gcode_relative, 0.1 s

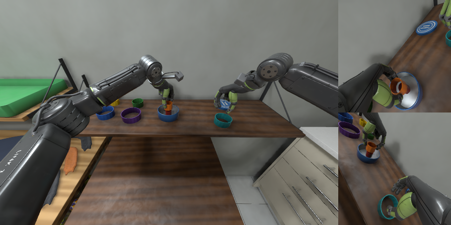R 538 -243 1167, -1 0 -100, 91 42 -1, 38, tips 15 20 124, 24 73 125, 6 73 125, -10 41 66, -21 39 60. L 612 7 1150, -2 -1 -100, -92 39 1, 39, tips 16 -19 124, 24 -73 125, 6 -72 125, -10 -43 56, -22 -42 51. Base. Head 0 35. Camera 113 -2 1444, 82 0 -58, 0 -100 0

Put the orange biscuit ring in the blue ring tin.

T2 G91 G1 X0.0 Y0.0 Z0.0 A0.0 B0.0 C0.0 S24.0
